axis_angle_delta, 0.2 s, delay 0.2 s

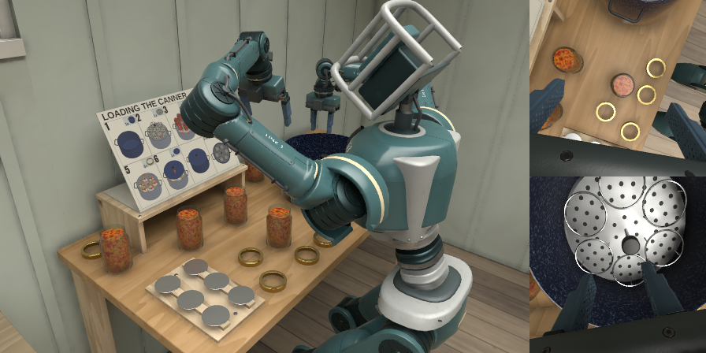R 439 -331 251, -1 0 -100, -99 -11 1, 50. L 377 48 404, 6 -35 -93, -99 -16 -1, 110. Base. Camera -295 880 765, 56 -69 -45, -77 -64 1

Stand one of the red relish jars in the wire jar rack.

right position: 0.0 0.0 0.0
left position: 0.9 2.3 0.8; rotation: -0.10 -0.42 0.90 3.7
base: 0.0 0.0 0.0
